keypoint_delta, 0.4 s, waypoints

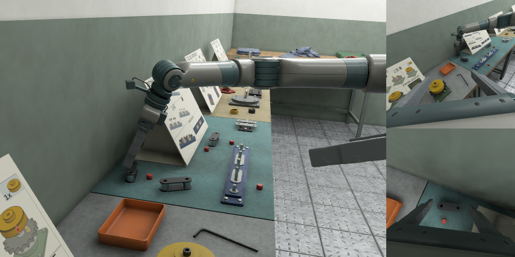R -158 417 954, -39 92 0, -1 0 100, 113. L 224 183 470, -67 44 60, 71 12 69, 128. Base. Camera 488, 2 32 95, 100 -6 0

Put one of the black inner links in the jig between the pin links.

R500553500502500499500500499 L500500500 B500500500
